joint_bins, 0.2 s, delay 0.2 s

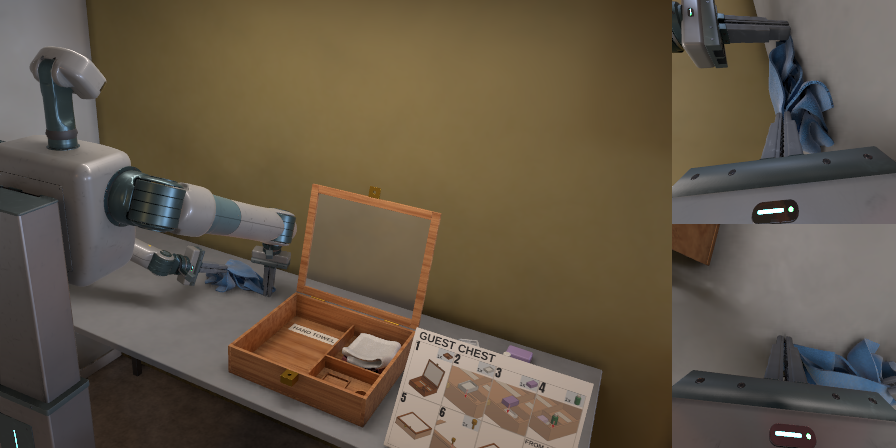R joints 66 16 -92 49 -98 66 20, 725 -158 14, -2 7 -100, -23 97 7, 3. L joints 49 25 -97 88 -29 -48 11, 711 21 70, 86 -34 -37, -34 14 -93, 2. Torso joints 846. Base. Camera -888 -1053 1064, 86 35 -39, 40 -92 6

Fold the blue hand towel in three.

136 135 127 143 129 137 115 0 147 134 121 144 171 127 116 0 128 128 128 128
